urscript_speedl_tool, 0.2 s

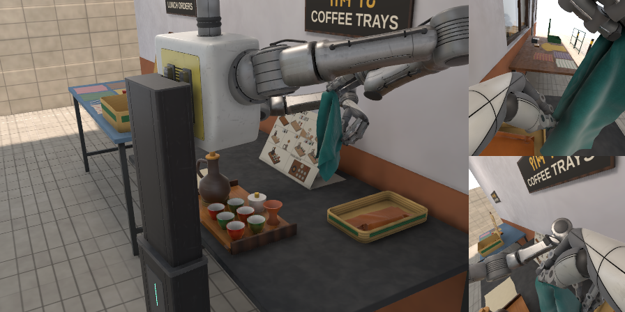R 296 336 1450, -72 58 38, 47 0 88, 0, tips 18 46 135, 26 52 135, 6 51 136, -11 51 132. L 344 511 1453, -50 74 -45, -67 0 74, 0, tips 17 -43 136, 25 -53 135, 7 -52 136, -11 -51 131. Base. Camera 828, -1 36 93, 100 4 0

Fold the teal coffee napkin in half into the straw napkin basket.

speedl(in_tool([0.000, 0.000, 0.000, 0.02, -0.02, -0.02]), a=5) # right
rq_move(255) # right
set_thumb([0.000, 0.000, 0.000]) # right
set_index([0.000, 0.000, 0.000]) # right
set_middle([0.000, 0.000, 0.000]) # right
set_ring([0.000, 0.000, 0.000]) # right
speedl(in_tool([0.000, -0.001, -0.003, -0.01, -0.03, 0.02]), a=5) # left
rq_move(255) # left
set_thumb([0.000, 0.000, 0.000]) # left
set_index([0.000, 0.000, 0.000]) # left
set_middle([0.000, 0.000, 0.000]) # left
set_ring([0.000, 0.000, 0.000]) # left
set_base([0.000, 0.000, 0.00])
